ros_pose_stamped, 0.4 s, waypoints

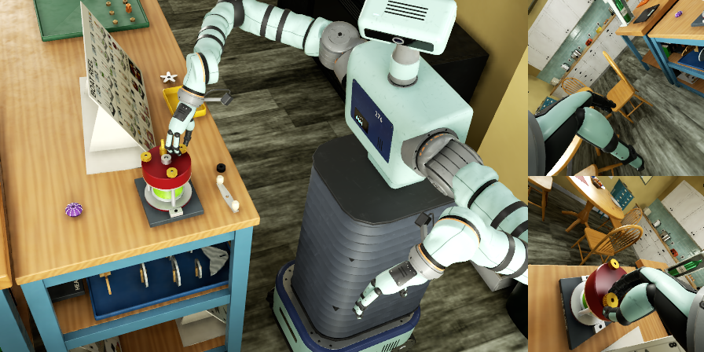R 542 -152 154, 0 -1 -100, 85 53 -1, 19, tips 12 25 104, 20 57 105, 5 57 105. L 356 448 248, 0 0 -100, -100 0 0, 81, tips 13 10 103, 18 -89 104, 3 -90 105. Base. Camera 854 865 1188, -33 -60 -73, -91 40 8
right_pose: {position: {x: 0.5422, y: -0.1522, z: 0.1543}, orientation: {x: 0.487, y: 0.873, z: -0.004, w: 0.000}}
right_gripper: {position: 0.0194}
right_thumb: {thumb_x: 0.0122, thumb_y: 0.0246, thumb_z: 0.1038}
right_index: {index_x: 0.0198, index_y: 0.0567, index_z: 0.1051}
right_middle: {middle_x: 0.0052, middle_y: 0.0565, middle_z: 0.1046}
left_pose: {position: {x: 0.3557, y: 0.4483, z: 0.2485}, orientation: {x: 0.707, y: -0.707, z: 0.000, w: 0.001}}
left_gripper: {position: 0.0806}
left_thumb: {thumb_x: 0.0127, thumb_y: 0.0103, thumb_z: 0.1033}
left_index: {index_x: 0.0178, index_y: -0.0890, index_z: 0.1043}
left_middle: {middle_x: 0.0034, middle_y: -0.0895, middle_z: 0.1053}
base: {forward: 0.0000, left: 0.0000, turn_left: 0.000}

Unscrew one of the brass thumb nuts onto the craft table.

right_pose: {position: {x: 0.5432, y: -0.1531, z: 0.1539}, orientation: {x: 0.174, y: 0.985, z: -0.004, w: -0.003}}
right_gripper: {position: 0.0013}
right_thumb: {thumb_x: 0.0152, thumb_y: 0.0496, thumb_z: 0.0938}
right_index: {index_x: 0.0178, index_y: 0.0428, index_z: 0.1007}
right_middle: {middle_x: 0.0052, middle_y: 0.0455, middle_z: 0.1006}
left_pose: {position: {x: 0.3561, y: 0.4478, z: 0.2486}, orientation: {x: 0.708, y: -0.707, z: 0.000, w: 0.001}}
base: {forward: 0.0000, left: 0.0001, turn_left: 0.000}
